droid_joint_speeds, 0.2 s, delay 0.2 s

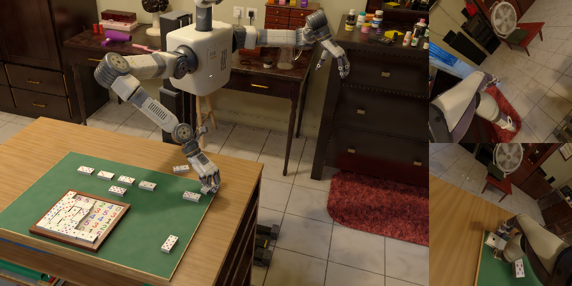R joints 0 107 -35 119 -135 21 -118, 437 -459 849, 3 0 -100, 100 -1 3, 28, tips 15 24 124, 24 66 126, 7 68 125, -10 40 66, -22 39 59. L joints 83 46 -53 107 63 -100 49, 569 214 1110, 0 0 -100, -100 0 0, 96, tips 15 12 123, 21 -106 124, 4 -106 125, -13 -107 122, -28 -104 102. Torso joints 650. Base. Camera 1151 -1399 1814, -50 67 -55, 80 60 2

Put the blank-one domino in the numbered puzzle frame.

[0.02, 0.17, 0.03, 0.08, 0.14, -0.03, 0.01, 0.88, 0.004, 0.038, -0.004, 0.001, -0.021, 0.000, 0.000, 0.011, -0.003, 0.000, 0.000, -0.005, 0.000, 0.000, 0.000, -0.01, 0.01, 0.01, 0.01, 0.01, 0.01, 0.00, 0.00, 0.000, 0.000, 0.000, 0.000, 0.000, 0.000, 0.000, 0.000, 0.000, 0.000, 0.000, 0.000, 0.000, 0.000, 0.000, 0.001, 0.000, 0.000, 0.00]
